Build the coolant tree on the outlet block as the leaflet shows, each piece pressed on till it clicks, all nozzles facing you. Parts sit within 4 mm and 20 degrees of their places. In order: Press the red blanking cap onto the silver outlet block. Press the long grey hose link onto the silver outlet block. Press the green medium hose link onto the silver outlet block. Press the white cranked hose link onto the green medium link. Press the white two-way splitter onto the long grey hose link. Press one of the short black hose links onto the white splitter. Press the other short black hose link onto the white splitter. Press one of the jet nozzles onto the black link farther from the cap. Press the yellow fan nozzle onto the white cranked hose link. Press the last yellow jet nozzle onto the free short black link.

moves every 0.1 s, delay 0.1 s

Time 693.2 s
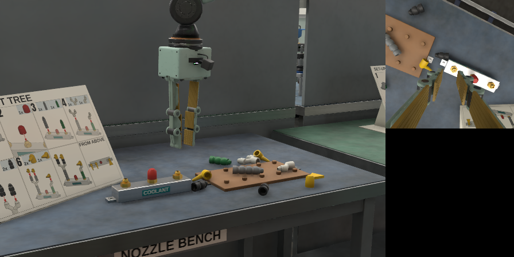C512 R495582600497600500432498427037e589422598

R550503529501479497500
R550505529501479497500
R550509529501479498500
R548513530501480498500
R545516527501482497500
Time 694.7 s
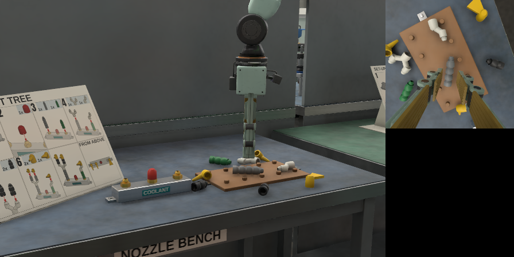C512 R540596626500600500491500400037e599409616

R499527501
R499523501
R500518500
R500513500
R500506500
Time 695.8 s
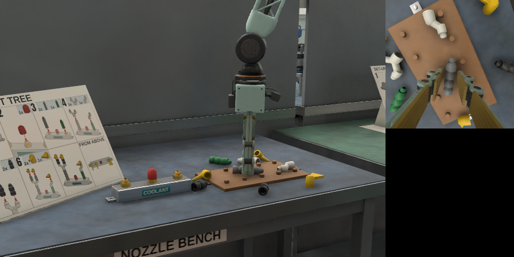C512 R540609627500600500491500400037e593419618

hold
hold
hold
hold
hold
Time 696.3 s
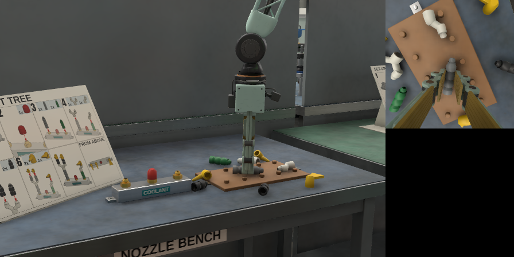C512 R540609627500600500491500400023e593419618

R499493499501499500500
R497480498503498499500
R492473494507494498500
R485475490512488496500
R478480486517483494500
R472482483521481493500
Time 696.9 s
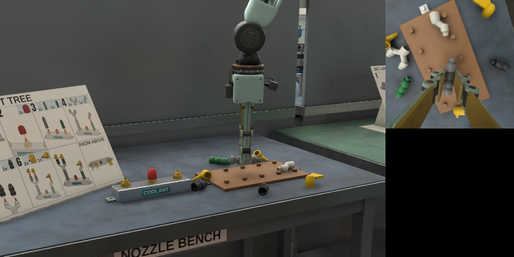C512 R537600624501600508500508400023e595414611

R468483481524479493500
R467486480526478493500
R467486480526477494500
R467488480526476494500
R467489480525476495500
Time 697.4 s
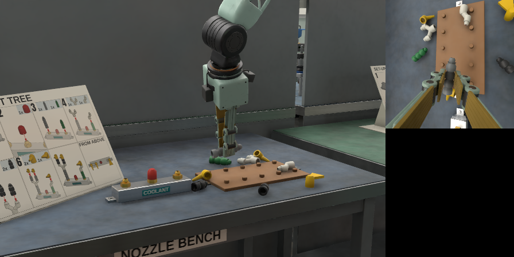C512 R522592615505590544539539416023e589422583

R468491480526476495500
R468491480526476495500
R467492480525476495500
R468493480525476494500
R469494480525476494500
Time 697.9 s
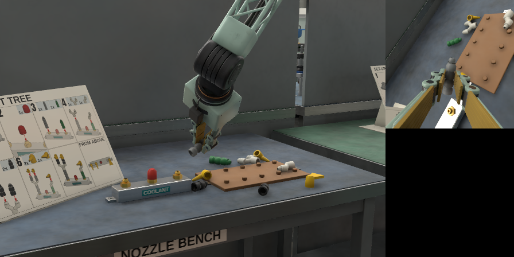C512 R505586605490566575571557460023e585438559

R468495479525475495500
R467496479525475495500
R467496479524475495500
R467497478524475494500
R467498478524475494500
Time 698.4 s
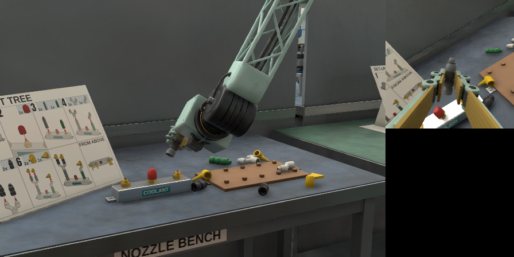C512 R488583595463535586584552515023e583456544

R466500477524475495500
R466502477523475495500
R466503477523474494500
R467506478521475494500
R471509480519478494500
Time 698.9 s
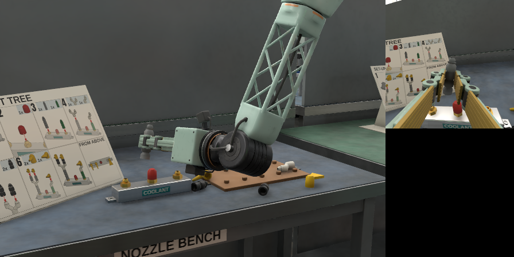C512 R471583583433509573573525564023e580471540

R477512484516481496500
R484516489512486497500
R490517494507490498500
R495510497503494499500
hold
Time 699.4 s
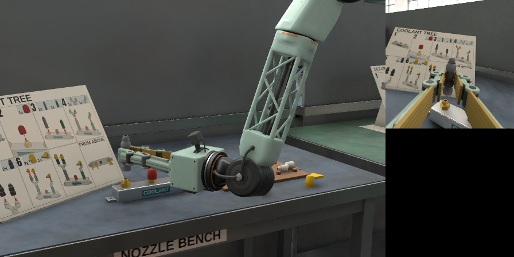C512 R460589576416499554554501584023e576482545

hold
hold
hold
R500507499
R500513499501500499500
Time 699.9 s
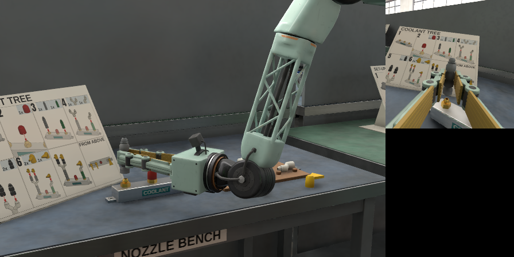C512 R460590576415500552552500585023e576482546

R499515499
R500513499500500500500
R500511500499500499500
R500511499498500498500
R499509500498499497500
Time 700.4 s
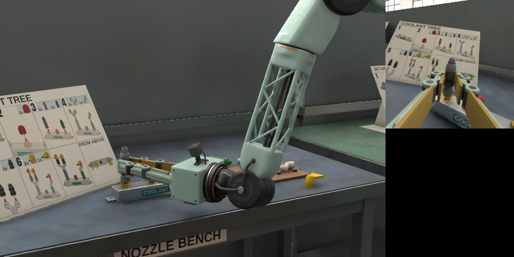C512 R460596576415500553553499585023e575488545

R499511499498499496500
hold
hold
hold
R499507499499500498500
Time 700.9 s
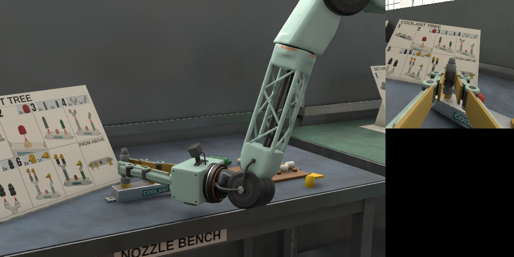C512 R460597576415501553553499585023e575488545

R500503500500500499500
R500501500500500500500
R500498500501500501500
hold
hold
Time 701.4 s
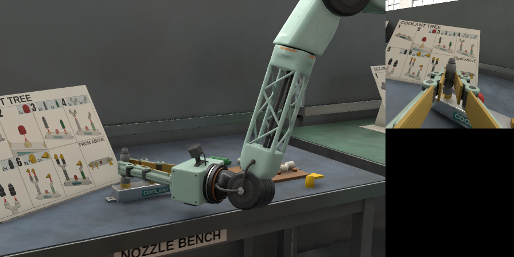C512 R460597576415500552552500585023e575488545

R500498500501500501514
hold
hold
R500500500
R500501499500500500500
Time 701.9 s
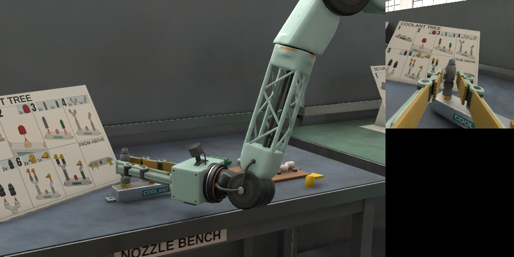C512 R460596576415499552553500585037e575488545

R504500497
R510500494
R520499490
R529498489500501498500
R536492500499501495500
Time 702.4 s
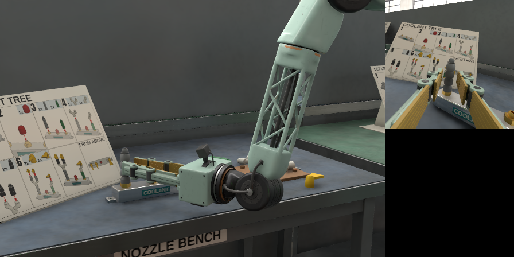C512 R466596573415500552552500585037e576486543

R539487516498501493500
R541485531497501490500
R543487538497501488500
R544489545497502487500
R543491549496502486500
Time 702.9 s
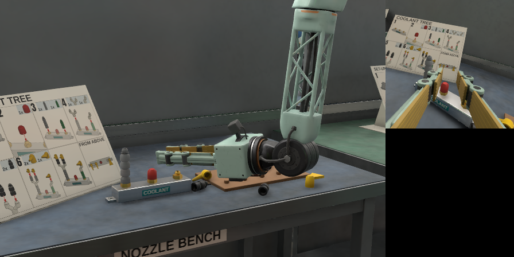C512 R488590584415516550550495586037e579463547

R541494553496502485500
R540496555496502485500
R539498556496502485500
R538500557496502484500
R537503558496502484500
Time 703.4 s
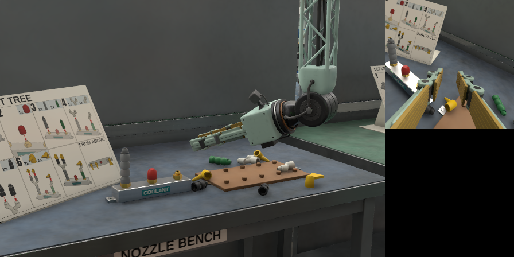C512 R509587611422539548548489587037e583438569

R535506558495501484500
R533510559495501485500
R530514559496501485500
R524519553496501486500
R516521545497500489500
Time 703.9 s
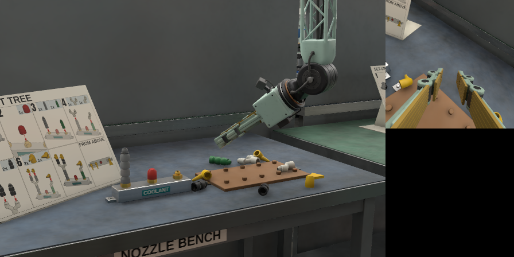C512 R526592641435560546545482588037e588424599

R507523533497500492500
R500522524498501494500
R497513513
R498504504
hold
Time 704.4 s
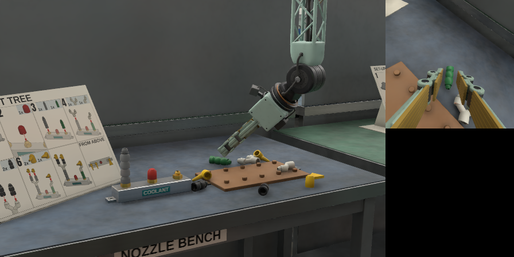C512 R528602654441568544543481588037e588426616

hold
R494507504
R488513507500499500500
R485518510
R487515510
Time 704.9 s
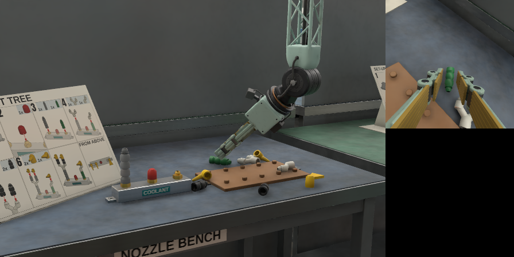C512 R525606656442569544543481588037e587429617

R489512508
R493510505
R496505502
R499501501
hold
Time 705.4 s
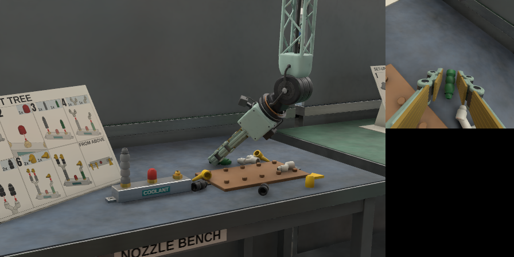C512 R520610659441568543543481588037e584435620

hold
R500500500500500500463
hold
hold
hold
hold
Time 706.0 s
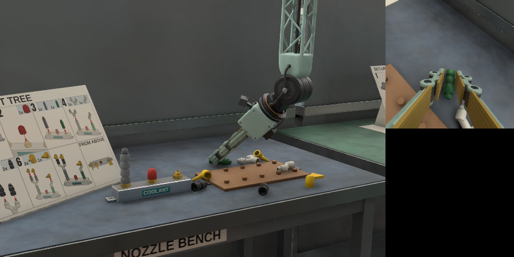C512 R520610659441568543543481588024e584435620

hold
R500497500500501500500
R499487499499503502500
R498476497498506505500
R497475492496512510500
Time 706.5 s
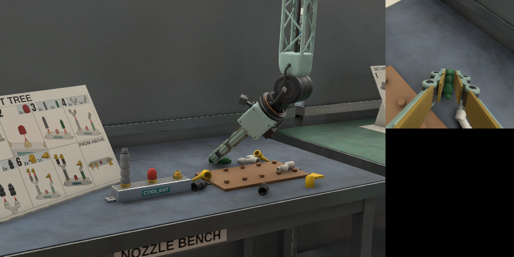C512 R520608659441568544545482588023e585434619

R494481488495518515500
R491485485494522519500
R491487484494524521500
R492488483494524523500
R492490483494523523500
